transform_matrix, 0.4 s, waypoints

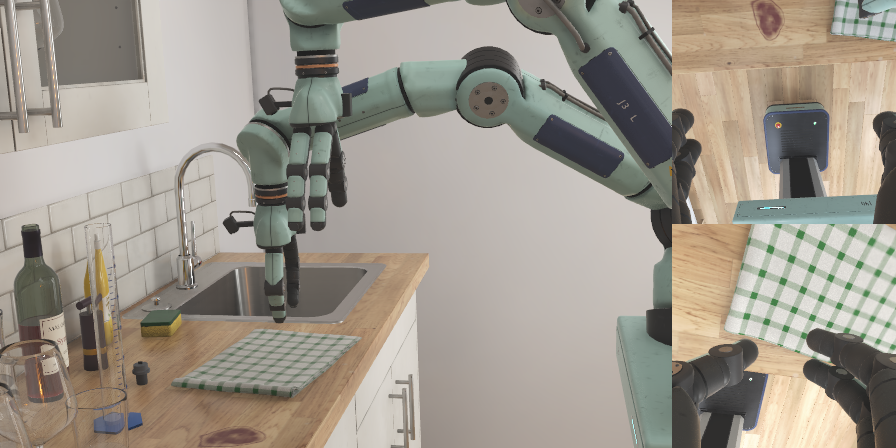R 734 -136 1053, 2 -11 -99, 16 -98 11, 41, tips 0 -35 177, 15 29 178, -15 29 178. L 598 66 1253, 0 0 -100, 0 -100 0, 152, tips 0 92 177, 15 -91 178, -15 -91 178. Camera 280 1254 1451, 24 -95 -18, -97 -24 -5
right matrix: 0.986 0.164 0.017 0.734 0.165 -0.981 -0.105 -0.136 -0.001 0.107 -0.994 1.053; gripper: 0.041; thumb: 0.000 -0.035 0.177; index: 0.015 0.029 0.178; middle: -0.015 0.029 0.178
left matrix: 1.000 0.000 0.001 0.598 0.000 -1.000 0.000 0.066 0.001 0.000 -1.000 1.253; gripper: 0.152; thumb: 0.000 0.092 0.177; index: 0.015 -0.091 0.178; middle: -0.015 -0.091 0.178

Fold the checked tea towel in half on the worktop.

right matrix: 0.989 -0.142 0.032 0.776 -0.137 -0.984 -0.116 -0.094 0.048 0.110 -0.993 0.992; gripper: 0.037; thumb: 0.000 -0.031 0.177
left matrix: 1.000 0.000 0.000 0.598 0.000 -1.000 0.000 0.066 0.000 0.000 -1.000 1.253
